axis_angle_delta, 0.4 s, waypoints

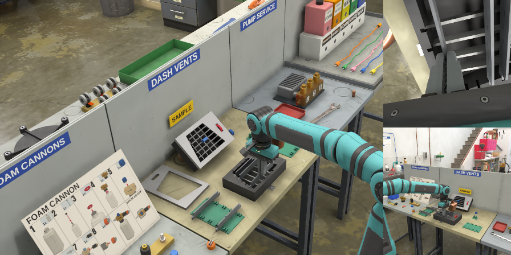R 531 -37 62, 0 0 -100, 97 24 0, 2. Camera -452 914 1234, 68 -46 -58, -60 -79 -8

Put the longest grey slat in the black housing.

position: 0.0 0.0 -0.5; rotation: -0.44 -0.84 -0.31 0.1; gripper: 0.0
